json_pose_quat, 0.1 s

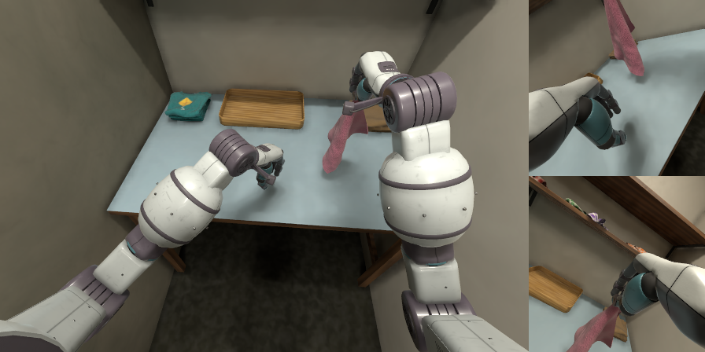R 700 -191 1188, 58 1 -82, 82 1 58, 0, tips 22 55 150, 30 68 152, 6 69 153. L 600 25 933, 6 -3 -100, -89 46 -7, 42, tips 21 -27 153, 30 -88 155, 6 -89 154. Base. Camera 122 6 1529, 63 5 -78, 8 -100 0
{"right": {"position": [0.700, -0.191, 1.188], "rotation": [0.213, 0.670, 0.678, 0.215], "gripper": 0.000, "thumb": [0.022, 0.055, 0.150], "index": [0.030, 0.068, 0.152], "middle": [0.006, 0.069, 0.153]}, "left": {"position": [0.600, 0.025, 0.933], "rotation": [0.017, -0.520, 0.853, -0.030], "gripper": 0.042, "thumb": [0.021, -0.027, 0.153], "index": [0.030, -0.088, 0.155], "middle": [0.006, -0.089, 0.154]}, "base": [0.000, 0.000, 0.000]}

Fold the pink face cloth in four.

{"right": {"position": [0.701, -0.191, 1.186], "rotation": [0.212, 0.670, 0.678, 0.214], "thumb": [0.023, 0.065, 0.146], "index": [0.030, 0.060, 0.150], "middle": [0.007, 0.065, 0.152]}, "left": {"position": [0.601, 0.025, 0.932], "rotation": [0.016, -0.520, 0.853, -0.030], "gripper": 0.041, "index": [0.030, -0.088, 0.154]}, "base": [-0.001, 0.000, 0.000]}
